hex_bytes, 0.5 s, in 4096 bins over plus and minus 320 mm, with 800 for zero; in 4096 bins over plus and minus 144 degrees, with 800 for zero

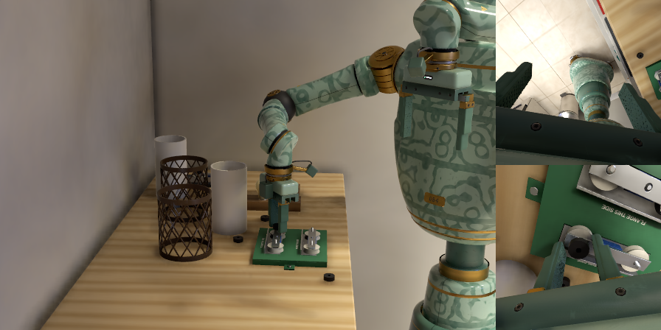R 74 646 1709, 0 100 0, 47 0 -88, 34. L 324 313 1267, 0 100 0, -64 0 77, 110. Base. Camera 1593, 0 28 96, 100 0 0

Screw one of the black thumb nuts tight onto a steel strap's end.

8008007F88037FF475B10800800800800800800000800800800
